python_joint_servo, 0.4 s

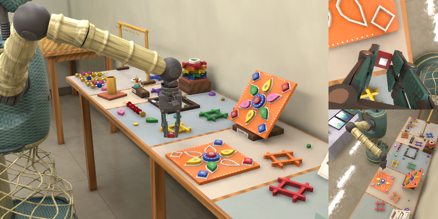R joints 153 46 8 99 129 63 115, 701 -517 881, 0 1 -100, -98 20 1, 26. Torso joints 454. Base. Camera 504 -1968 1487, 11 93 -34, 99 -13 -3
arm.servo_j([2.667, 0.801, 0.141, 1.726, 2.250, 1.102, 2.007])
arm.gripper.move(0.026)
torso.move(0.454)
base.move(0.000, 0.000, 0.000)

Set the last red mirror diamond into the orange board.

arm.servo_j([2.644, 0.823, 0.075, 1.630, 2.268, 1.090, 2.110])
arm.gripper.move(0.018)
